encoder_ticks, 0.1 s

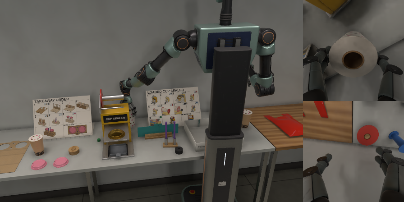R joints -6 9 116 1 -92 -99, 449 -298 1021, 31 -12 -94, -17 97 -18, 107, tips 0 -63 145, 12 62 147, -12 62 147. L joints 10 41 46 45 -68 -151, 380 608 873, 0 0 -100, 52 86 0, 104, tips 0 61 147, 12 -60 148, -12 -62 148. Torso joints 931. Base. Camera -1356 439 1760, 91 -1 -42, -3 -100 -3
1982,2149,3368,2060,1001,923,107,0,-63,145,12,62,147,-12,62,147,2165,2519,2574,2558,1278,331,104,0,61,147,12,-60,148,-12,-62,148,931,0,0,2048

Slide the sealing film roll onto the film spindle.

1982,2149,3368,2060,1001,923,108,0,-63,145,12,63,147,-12,63,146,2196,2497,2508,2538,1312,302,114,0,67,145,12,-65,147,-12,-65,147,931,0,0,2048
